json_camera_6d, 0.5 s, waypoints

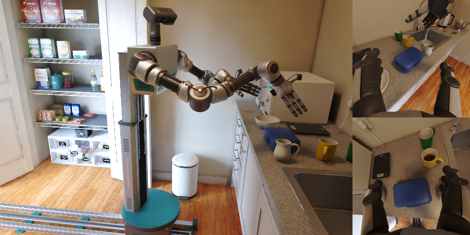R 584 -69 1224, 69 66 31, -14 54 -83, 126, tips 0 -75 145, 23 74 147, 0 74 147, -23 74 147. L 428 -143 1464, 59 54 -61, -78 19 -59, 126, tips 0 76 145, 23 -74 147, 0 -74 147, -23 -74 147. Base. Camera 1493, 1 -95 -32
{"right": {"position": [0.584, -0.069, 1.224], "rotation": [0.715, -0.526, -0.460, -0.136, 0.540, -0.831], "gripper": 0.126, "thumb": [0.000, -0.075, 0.145], "index": [0.023, 0.074, 0.147], "middle": [0.000, 0.074, 0.147], "ring": [-0.023, 0.074, 0.147]}, "left": {"position": [0.428, -0.143, 1.464], "rotation": [0.202, -0.821, -0.535, -0.785, 0.191, -0.590], "gripper": 0.126, "thumb": [0.000, 0.076, 0.145], "index": [0.023, -0.074, 0.147], "middle": [0.000, -0.074, 0.147], "ring": [-0.023, -0.074, 0.147]}, "base": [0.000, 0.000, 0.000]}

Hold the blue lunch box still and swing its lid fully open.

{"right": {"position": [0.578, -0.068, 1.236], "rotation": [0.761, -0.469, -0.448, -0.160, 0.534, -0.830], "gripper": 0.126, "thumb": [0.000, -0.075, 0.145], "index": [0.023, 0.074, 0.147], "middle": [0.000, 0.074, 0.147], "ring": [-0.023, 0.074, 0.147]}, "left": {"position": [0.428, -0.143, 1.463], "rotation": [0.202, -0.821, -0.535, -0.785, 0.191, -0.589], "gripper": 0.126, "thumb": [0.000, 0.076, 0.145], "index": [0.023, -0.075, 0.146], "middle": [0.000, -0.073, 0.147], "ring": [-0.023, -0.073, 0.147]}, "base": [0.000, 0.000, 0.000]}
